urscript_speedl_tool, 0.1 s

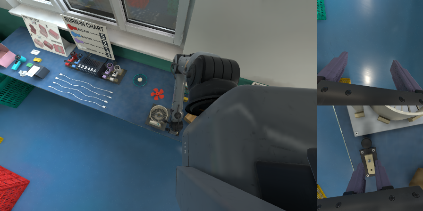R 116 953 159, 0 100 1, 35 -1 94, 24. L -192 816 -402, -13 99 3, 50 4 86, 94. Base. Head -86 69. Camera 1014, 0 93 36, 100 0 0

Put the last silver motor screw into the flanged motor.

speedl(in_tool([-0.003, -0.005, 0.051, 0.00, 0.00, 0.00]), a=5) # right
rq_move(190) # right
speedl(in_tool([0.000, 0.000, 0.000, 0.00, 0.00, 0.00]), a=5) # left
rq_move(0) # left
set_base([0.000, 0.000, 0.00])
set_head([0.00, 0.00])
